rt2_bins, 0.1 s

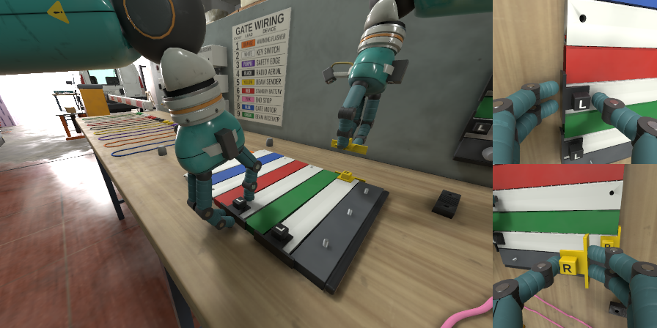R 514 -187 964, -18 20 -96, 66 -70 -27, 24, tips 0 -21 146, 12 20 146, -12 21 146. L 429 16 886, 17 -24 -96, 65 -71 29, 36, tips 0 27 145, 12 -25 146, -12 -26 147. Base. Head 0 24. Camera 200 0 1056, 91 0 -41, 0 -100 0

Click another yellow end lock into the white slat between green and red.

0 128 128 128 128 128 128 236 128 128 128 128 128 128 128 128 128 128 128 132 135 133 128 183 128 128 128 128 128 128 128 128 128 128 128 128 128 128
